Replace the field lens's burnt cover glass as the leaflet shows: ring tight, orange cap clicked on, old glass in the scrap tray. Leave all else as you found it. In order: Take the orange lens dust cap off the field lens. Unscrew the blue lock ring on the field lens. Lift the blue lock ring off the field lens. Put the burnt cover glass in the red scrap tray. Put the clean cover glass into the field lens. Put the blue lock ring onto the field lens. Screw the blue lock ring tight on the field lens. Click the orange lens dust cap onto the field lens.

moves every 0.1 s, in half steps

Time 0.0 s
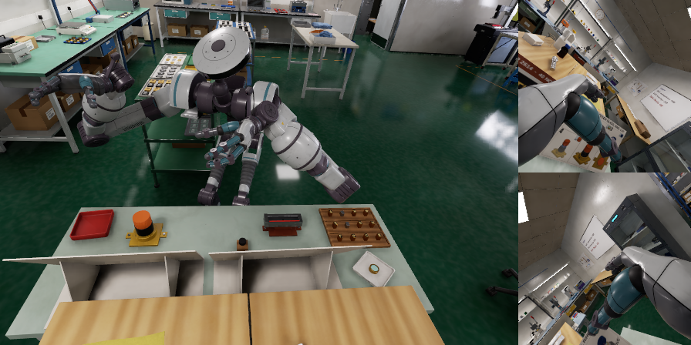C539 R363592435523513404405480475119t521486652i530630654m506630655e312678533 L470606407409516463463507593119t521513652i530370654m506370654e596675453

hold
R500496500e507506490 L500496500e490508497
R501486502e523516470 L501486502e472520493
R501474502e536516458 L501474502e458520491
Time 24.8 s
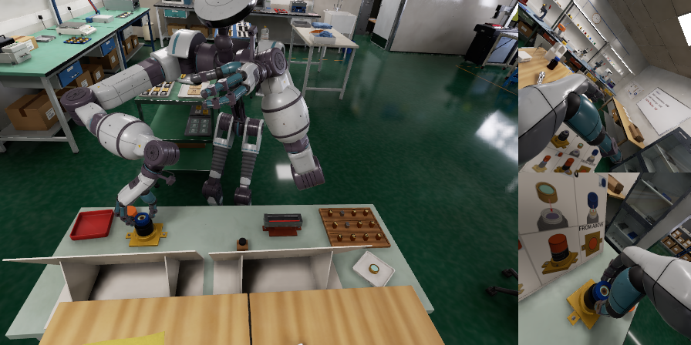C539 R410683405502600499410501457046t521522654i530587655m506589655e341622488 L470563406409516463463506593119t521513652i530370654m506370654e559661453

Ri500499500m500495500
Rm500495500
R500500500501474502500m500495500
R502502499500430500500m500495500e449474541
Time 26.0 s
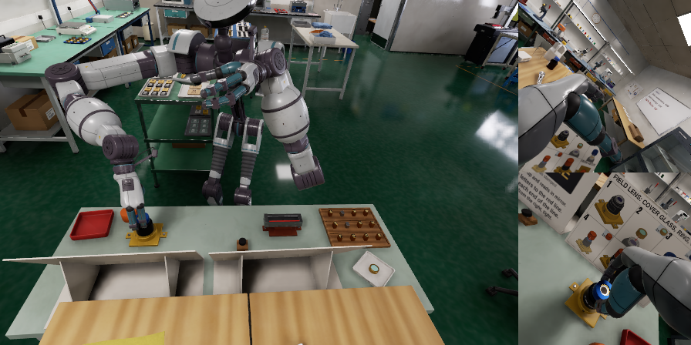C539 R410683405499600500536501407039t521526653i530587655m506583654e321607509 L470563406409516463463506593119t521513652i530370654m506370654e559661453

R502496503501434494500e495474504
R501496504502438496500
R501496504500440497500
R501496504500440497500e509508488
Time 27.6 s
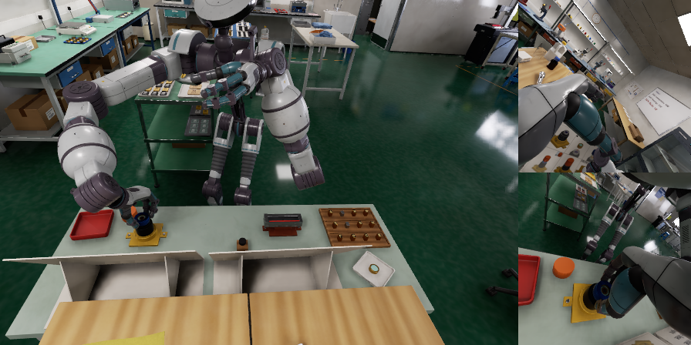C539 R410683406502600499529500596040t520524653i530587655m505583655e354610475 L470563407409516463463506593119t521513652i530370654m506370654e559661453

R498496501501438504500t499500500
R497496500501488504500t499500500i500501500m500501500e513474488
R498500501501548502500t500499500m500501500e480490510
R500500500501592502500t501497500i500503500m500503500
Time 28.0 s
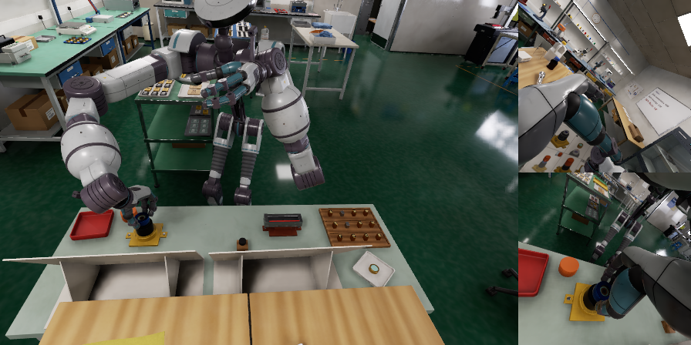C539 R410683405499600500534500594044t519523653i530589655m504586655e357605472 L470563407409516463463506593119t521513652i530370654m506370654e559661453

R500500500500612500500t502495500i500506500m501508499
R500500500500616500500i500505500m501509499
R500498500500616497500t501499500m501506499e408514580
R501498502499614496500t500502500m500502500
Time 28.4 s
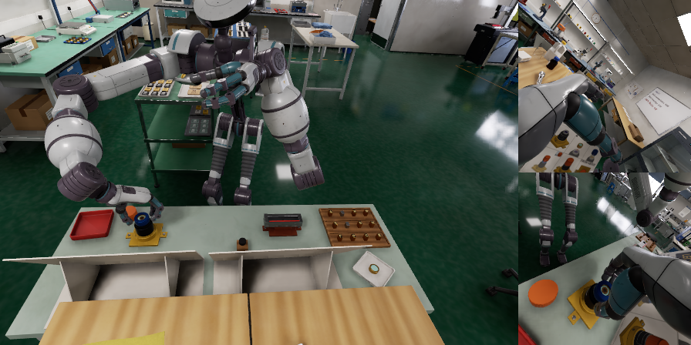C539 R410683405498600501592502538055t521519653i530594655m506594654e341609485 L470563407408516463464506593119t521513652i530370654m506370654e559661453

R501498502499610496500t500503500e415492587
R503498500498604497500
R502498499498590497500e444474565
R503498500498578497500
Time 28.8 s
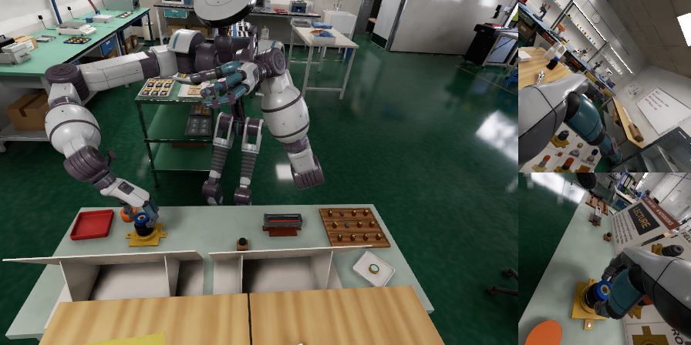C539 R410683405498600501595502470052t521522653i530594655m505594654e327605500 L470563407408516463464506593119t521513652i530370654m506370654e559661453

R503498500498570497500
R503500500498566497500e476458531
R500500500498562497500
R503498500499556498500
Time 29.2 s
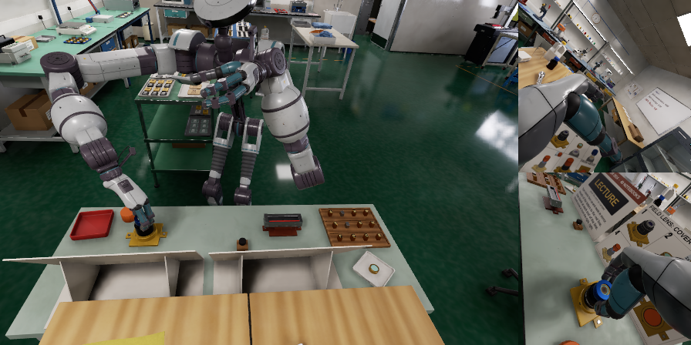C539 R410683405499600501575501434052t521522653i530594655m505594654e322597506 L470563407408516463464506593119t521513652i530370654m506370654e559661453

R501500502499554498500e489506516
R503498500497556500500e489542518
R500500500497564500500e490574523
R499498498497570500500e501588514
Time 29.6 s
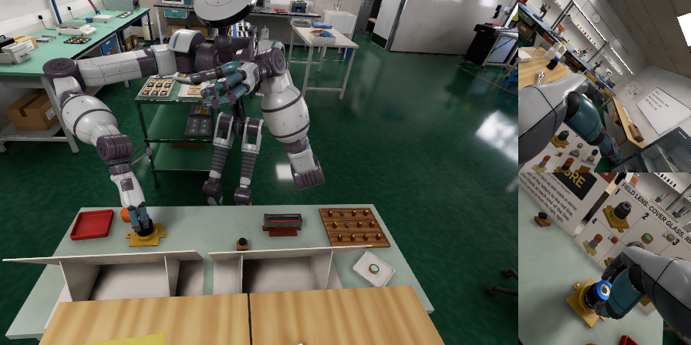C539 R410683405500600501536501407052t521522653i530594655m505594654e320603509 L470563407409516463464506593119t521513652i530370654m506370654e559661453

R497500500498574501500e510580500
R500500500498582501500
R504498499498590501500
R504498499500600503500e551530439
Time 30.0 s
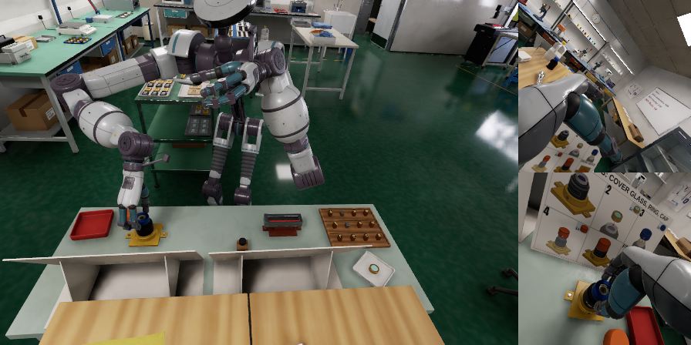C539 R410683405502600501475501403052t521522653i530594655m505594654e324616506 L470563407409516463463506593119t521513652i530370654m506370654e559661452

R503500500500608503500i500498499
R502500499501612504500t500503500i500495499m501496500e580534417
R503502500501614504500t500505500i500495500m501495500
R503500500501586504500t501500500m500495500e571530438
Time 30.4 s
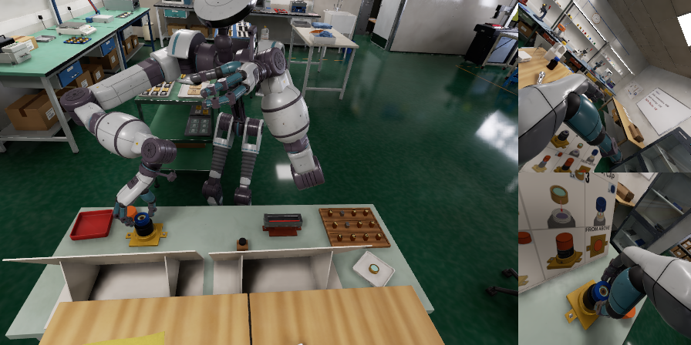C539 R410683405502600499413501450047t520523653i530589654m506590654e339624491 L470563407409516463463506593119t521513652i530370654m506370654e559661453

R503500500501540504500t501500500i500496500m500495500
Rt501499500i500495500m500495500
Ri500495500m500495500
Ri500501500m500495500
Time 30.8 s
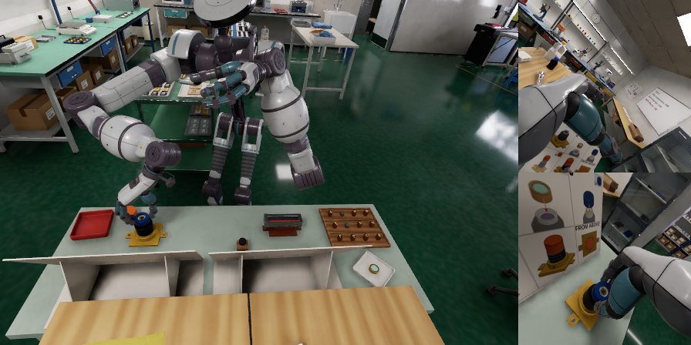C539 R410683405500600499409500458043t521521653i530586655m506584654e343625487 L470563407409516463463506593119t521513652i530370654m506370654e559661453

R502502499501472502500m500495500
R502502499500428500500i500501500m500495500e445470544
R500500500499396498500t500507499i500495499m500499499
R500498503499386496500t501516498i500489498m500496498e419462582
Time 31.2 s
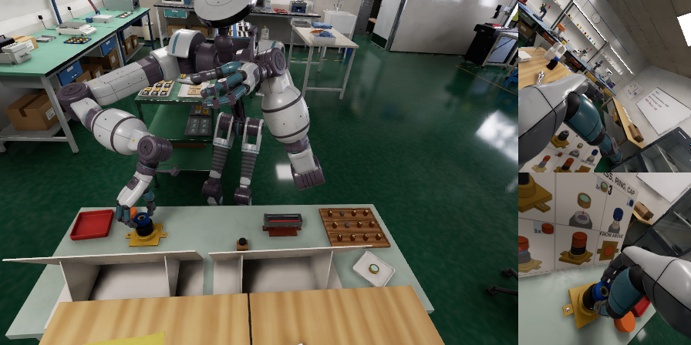C539 R410683405499600500444500417041t522523653i530586655m506582655e334620495 L470563407408516463464506593119t521513652i530370654m506370654e559661453

R502498503499390496500t501524495i500485496m500494497
R504498502499398496500t501523495i500483496m501492497e440470570
R503498500499406496500t501523495i499481495m501491497
R502498503499418496500e469466536
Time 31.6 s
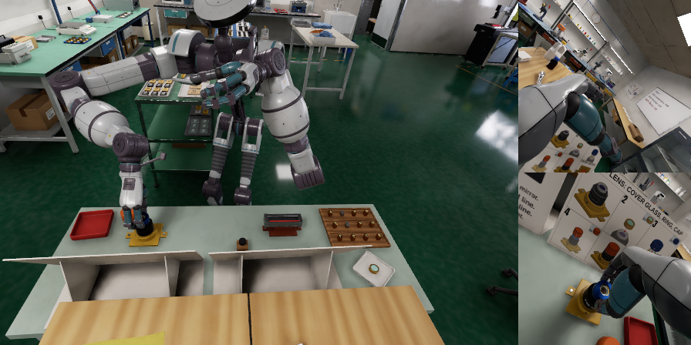C539 R410683405498600500513501401038t521526653i530586655m506582654e323614508 L470563407409516463464506593119t521513652i530370654m506370654e559661453

R502498503501428494500e478458521
R502498503501432494500
R501498504501434494500
R501496504502436496500e500486497
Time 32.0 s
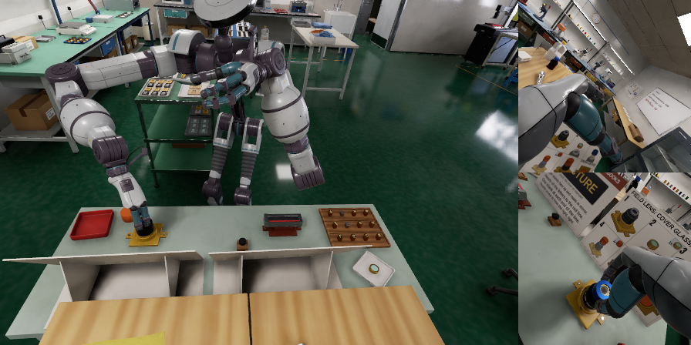C539 R410683405499600500559500419038t521526653i530587655m506582654e320607510 L470564406409516463463506593119t521513652i530370654m506370654e559661453

R501496504500438497500
R502496506500438497500e511504484
R502496506502436499500e518508474
R501496504502434499500
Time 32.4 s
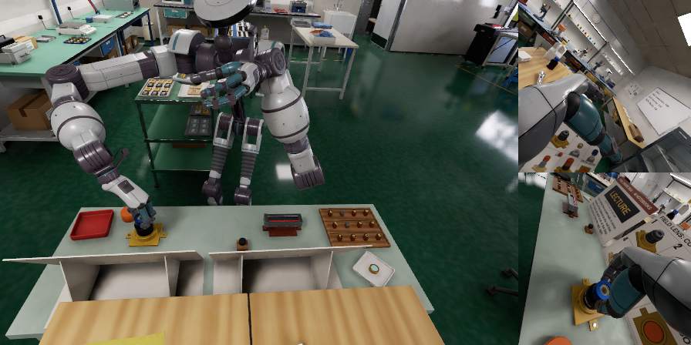C539 R410683405499600499588500453038t520526653i530587655m505583655e322608507 L470564406409516463463506593119t521513652i530370654m506370654e559661453

R501494504503432498500e527522467
R499494506502424499500
R499496506502412499500e553518437
R498494504502400499500
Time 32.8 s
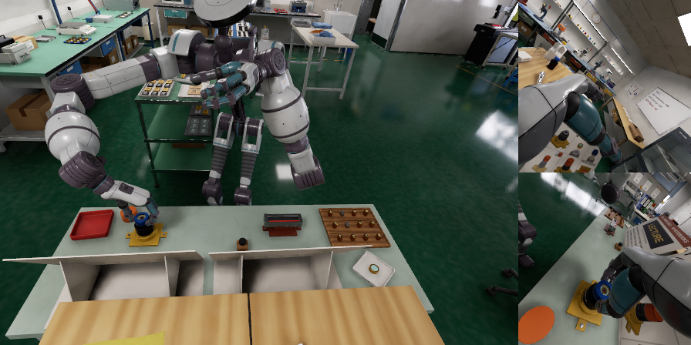C539 R410683405500600499599500511038t519526653i530587655m505583655e330613497 L470563406409516463463506593119t521513652i530370654m506370654e559661453

R498494504503392500500e580502414
R498496504501388502500t505522495
R498496501501386502500e589486422
R497496502500388503500t503512498i500490498m500494498
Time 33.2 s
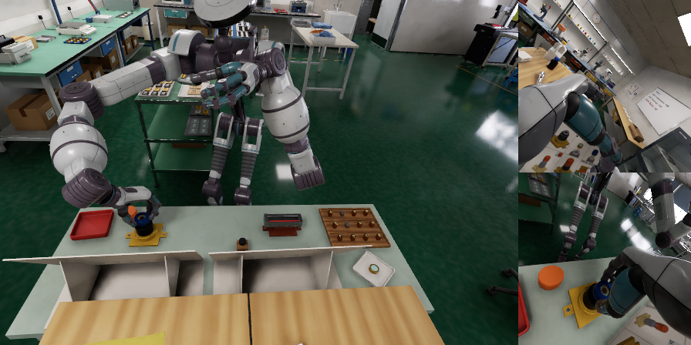C539 R411683405502600499560500580038t520526653i530587655m505583655e347613481 L470563406409516463463506593119t521513652i530370654m506370654e559661452

R498496501501388504500t500501500i500499500m500499500e578466441
R498496501501408504500t499500500i500501500m500501500e561448451
R497496500502452503500t499500500
R497498500501508502500t499500500i500501500m500501500
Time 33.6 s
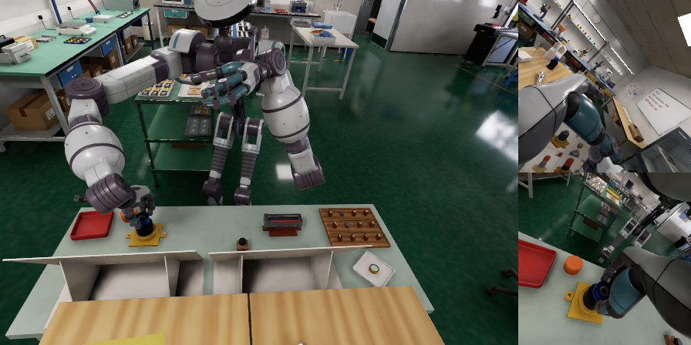C539 R410683405500600500513500599043t519524653i530588655m505585655e358606472 L470563407409516463463506593119t521513652i530370654m506370654e559661453

R498502501501562502500t500499500m500501500e468508521
R498500501501598502500t501496500i500504500m500504500
R500500500500614500500t502495500i500505500m501510499
R501500502500616500500t502497500m501510499
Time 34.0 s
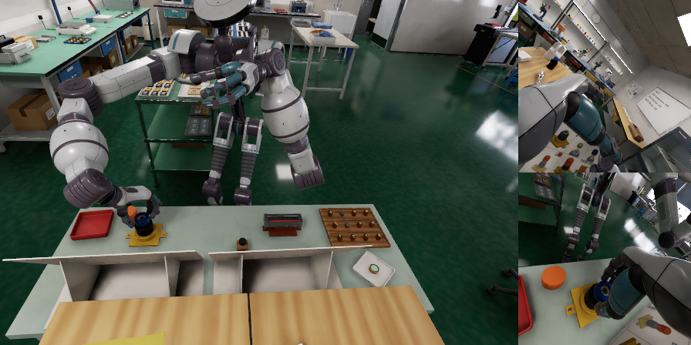C539 R410683405498600500573501568052t520520653i530593655m505592655e348609479 L470563407409516463464506593119t521513652i530370654m506370654e559661453

R501498502500616497500t502500500m501505499e407514583
R503498500499614496500t501503500
R502498499498608497500m500498500e418492587
R502498499498600497500
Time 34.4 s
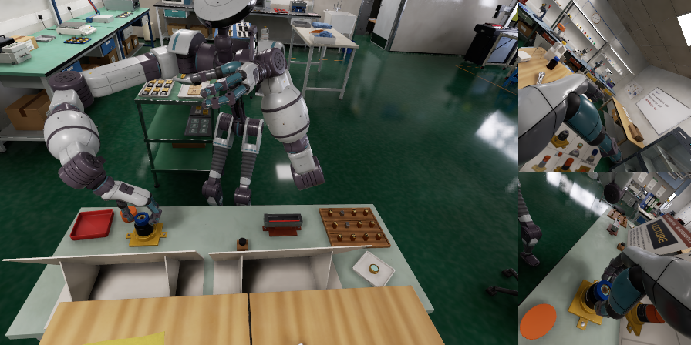C539 R410683405498600501600502504052t521522653i530594655m506595654e331610495 L470563407408516463464506593119t521513652i530370654m506370654e559661453

R503496500498586497500e447474563
R502500503499574496500
R503498500498568497500
R503500500498564497500e478460527
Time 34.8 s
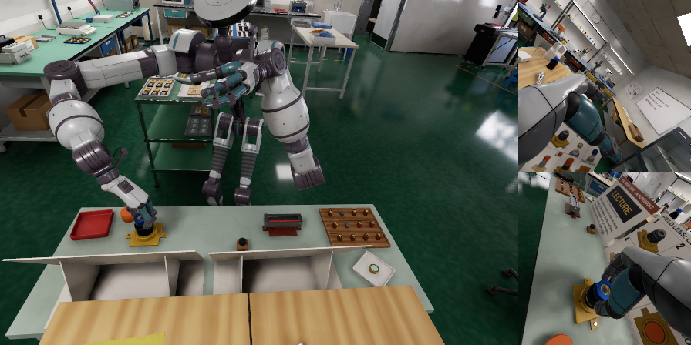C539 R410683405499600501583502445051t521522653i530594655m506594654e323604505 L470563407408516463464506593119t521513652i530370654m506370654e559661453

R503498500496560498500
R501498502497558500500e489486516
R501500502499558498500e490522517
R503502500499562498500e493558518
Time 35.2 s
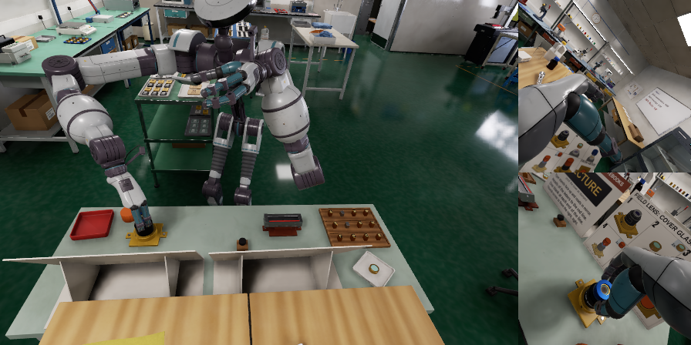C539 R410683405500600501553501415051t521522653i530594655m506594654e320600508 L470563407409516463464506593119t521513652i530370654m506370654e559661453

R502500499497568500500e498578517
R500498500497572500500
R500498500498580501500
R503498500498588501500
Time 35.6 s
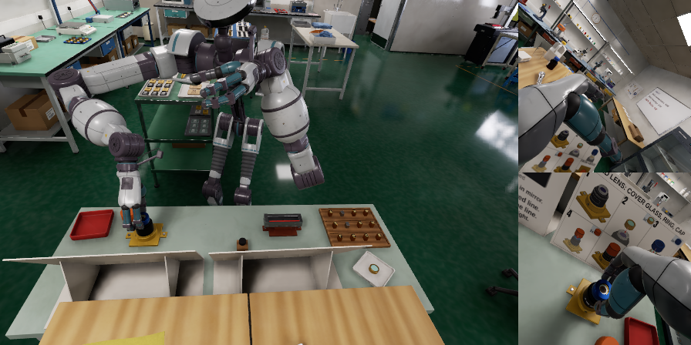C539 R409683405501600501501501400051t521522653i530594655m506594654e321612509 L470563407409516463464506593119t521513652i530370654m506370654e559661453

R504500499498594501500
R502500499500604503500e558530431
R502500499500610503500t500502500i500496499m500498500
R503498500501614504500t500504500i500493499m500495500e584534416
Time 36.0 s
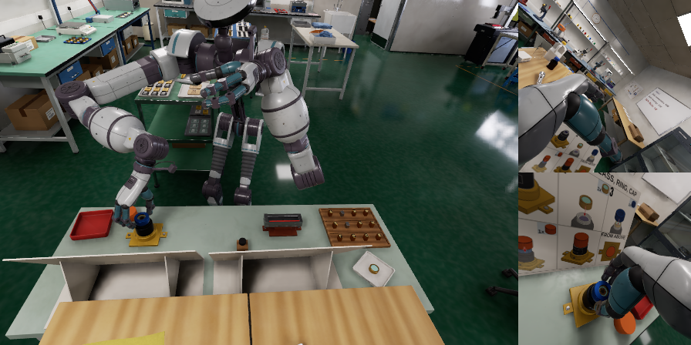C539 R409683405502600500432501427050t520522653i530591654m506593654e332620497 L470563407409516463463506593119t521513652i530370654m506370654e559661453

R504500502501604504500t501500500i500494500
R504500499501564504500t501500500i500496500m500495500
Ri500496500m500495500
R501500502i500501500m500495500
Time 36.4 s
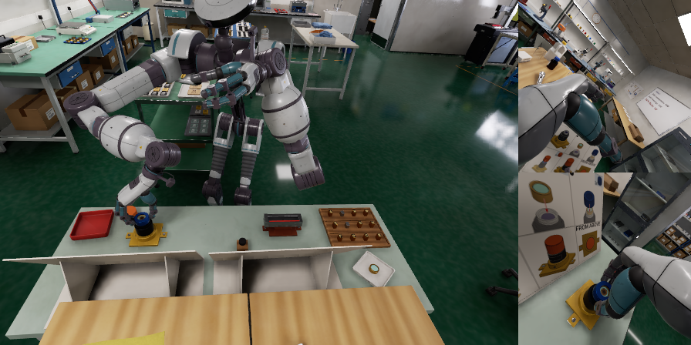C539 R410683405501600499409500458044t521521653i530586655m506586654e343625487 L470563407409516463463506593119t521513652i530370654m506370654e559661453

R500500503501490502500i500501500m500495500e494488499
R500500500500450500500m500495500
R502500499500410500500m500495500e431462558
R500498500499390498500t500507499i500497499m500499499
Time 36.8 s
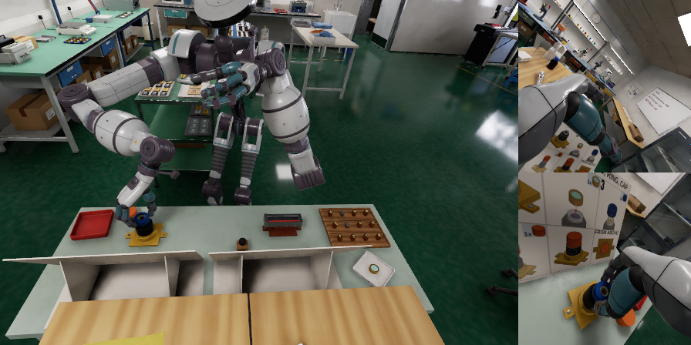C539 R410683405499600501436500424043t521522653i530588655m506582655e336621493 L470563407408516463464506593119t521513652i530370654m506370654e559661453

R501498502498386497500t501516498i500491498m500497498e422464582
R502498503499392496500t501524496i500486497m500494497
R503496500499400496500t501523495i500485496m500493497e448470564
R503498500499412496500i499483496m501492497
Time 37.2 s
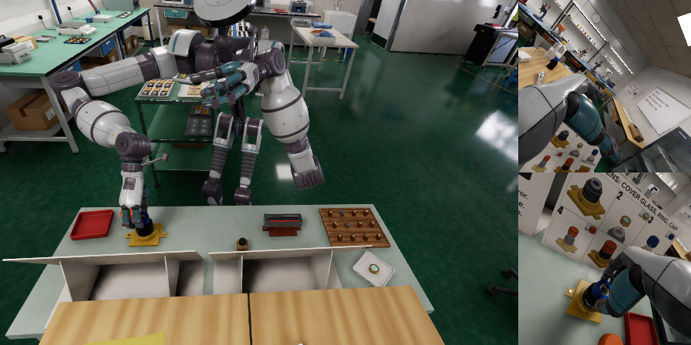C539 R410683405498600501506501400038t521526653i530587654m505582654e323614506 L470563407409516463464506593119t521513652i530370654m506370654e559661453

R504498502498424494500e475462529
R502498503501430494500i499484496
R502496503501434494500e492470506
R502496503501436494500
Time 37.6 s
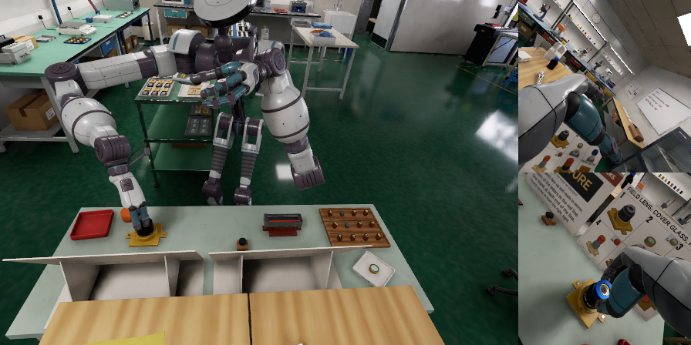C539 R410683405499600500548501413038t521527653i530588654m506583654e320607510 L470563407409516463463506593119t521513652i530370654m506370654e559661453

R504496505500438497500
R504496505500438497500
R504496505500436497500e514504479
R504496505500434497500
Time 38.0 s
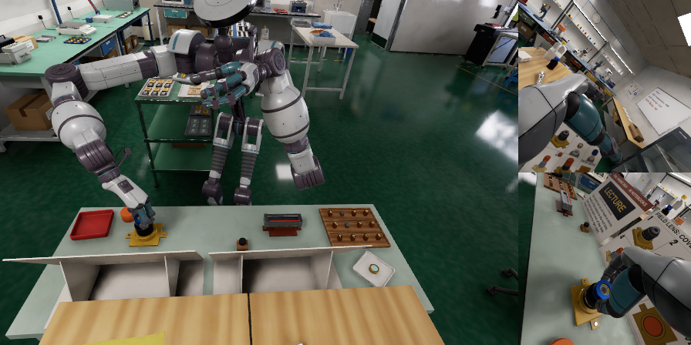C539 R410683405499600499585500448038t520527653i530588654m506583654e322607508 L470563406409516463463506593119t521513652i530370654m506370654e559661453

R504494505502432499500t504520496e526518465
R502494506502428499500
R501494504502416499500e546522445
R501494504502406499500
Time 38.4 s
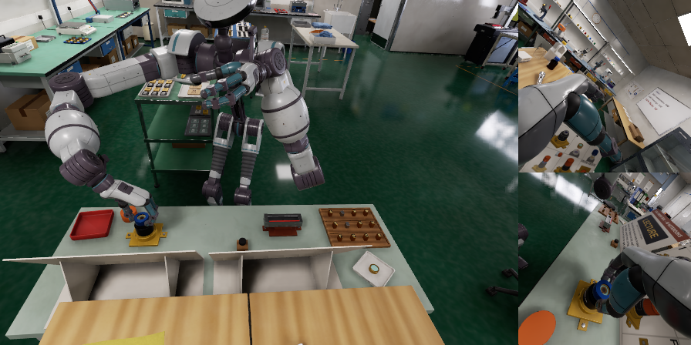C539 R410683405500600499600500502038t520527653i530588654m506583654e328612499 L470563406409516463463506593119t521513652i530370654m506370654e559661453

R501494504502396499500e574508419
R501494504501390502500
R498496504501386502500e590488417
R498496504501386502500t505516497i500487497m500493498
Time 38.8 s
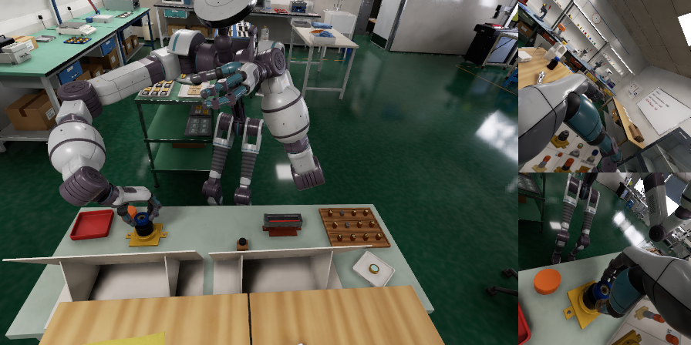C539 R411683405501600499568500574038t519527653i530588654m505583654e344613483 L470563406409516463463506593119t521513652i530370654m506370654e559661452

R498496504501388504500t502506499i500495499m500497499e583478434
R498496504501394504500t499500500i500501500m500501500e571454444
R497496502502428503500t499500500e547452462
Rt500501500i500501500m501501500
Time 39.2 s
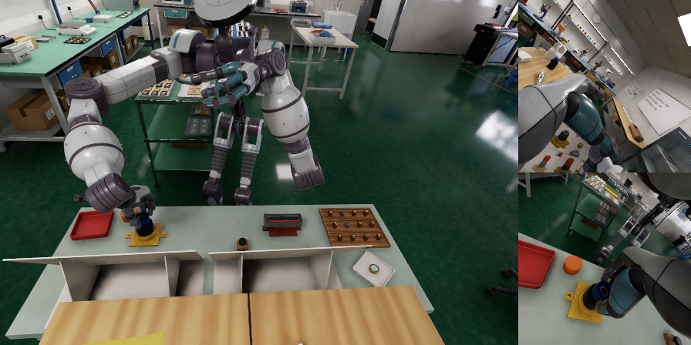C539 R410683406501600500512500599043t519524653i530589654m505585655e358606472 L470563407409516463463506593119t521513652i530370654m506370654e559661453

Rt501500500i500501500m500501500
Rt501499500i500503500m500503500
Rt502497500i500505500m500507500
Rt502497500m500509500
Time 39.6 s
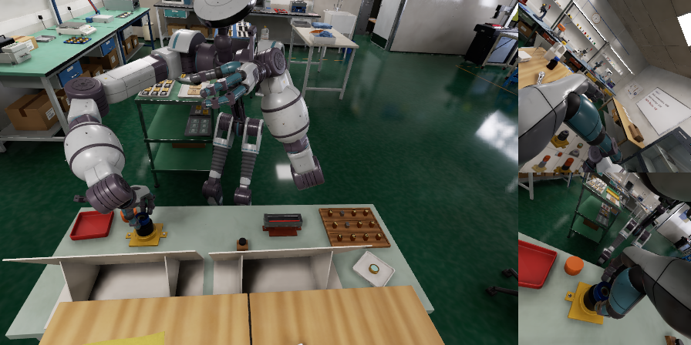C539 R410683406500600501512499599049t520522653i530593655m505590655e359605471 L470563407409516463463506593119t521513652i530370654m506370654e559661453

Rt502498500i500502500m500506500
Rt501504500i500499500m500499500
Rm501498500
Rt501511499i500494499m501496499
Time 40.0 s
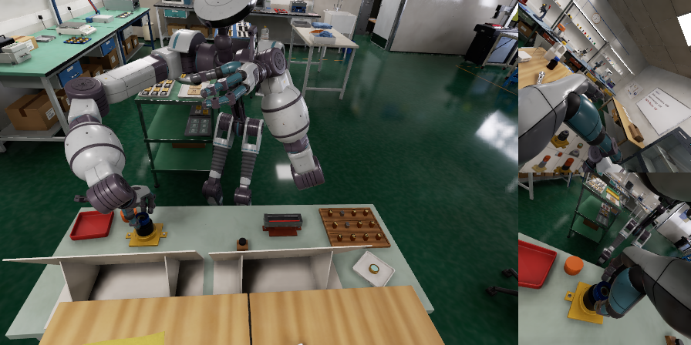C539 R410683406500600501512500599048t521523653i530592654m506592655e359605471 L470563407409516463463506593119t521513652i530370654m506370654e559661453

Rt501518497i500490498m500494498
R500500500500504500500t502521496i500489498m500494498
R501500502500540500500t501514497i500495499m500498499
R502498503500584500500t501504499i499500500m500503500e449514536
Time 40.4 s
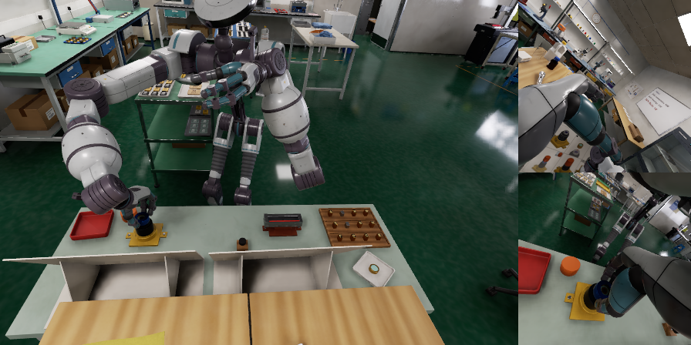C539 R410683405499600500531500595041t522527653i530588654m506588653e357606472 L470564406409516463463506593119t521513652i530370654m506370654e559661453

R501498504500608500500t500496500i499505501m500506501
R500498503500614500500t500495501i499505501e415510567
R501498502500616497500i500505501
R502496499499616498500t500498500i500502500e407498586
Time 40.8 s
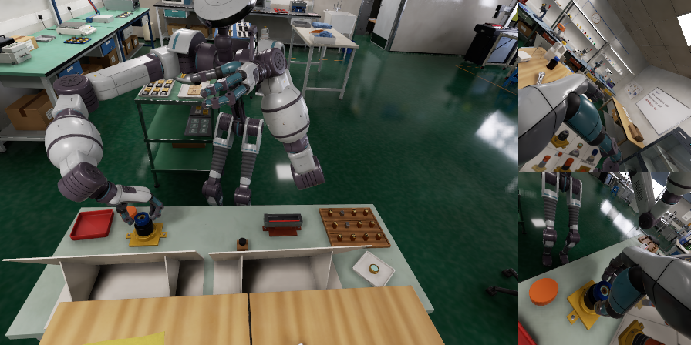C539 R410683405498600501591501542052t521522654i530594655m506593654e342608484 L470563407408516463464506593119t521513652i530370654m506370654e559661453

R500500500498610497500
R498498501498604497500t500501500i500499500e425482580
R500498503499594496500
R501496502498580497500e454466555
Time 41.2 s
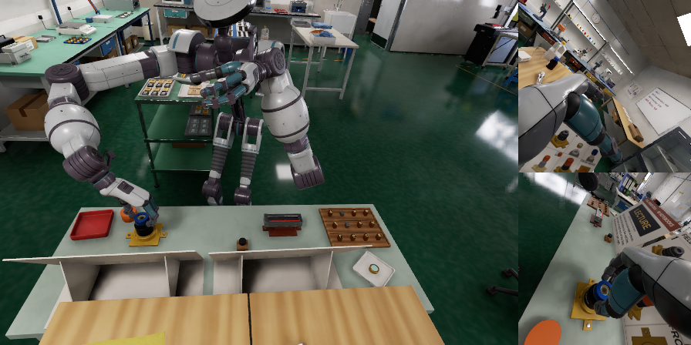C539 R410683405498600502598502478051t521522653i530594655m506593654e327605500 L470563407408516463464506593119t521513652i530370654m506370654e559661453

R503500500498572497500
R502500499496568498500e479440526
R500502500499562498500
R500498500499556498500
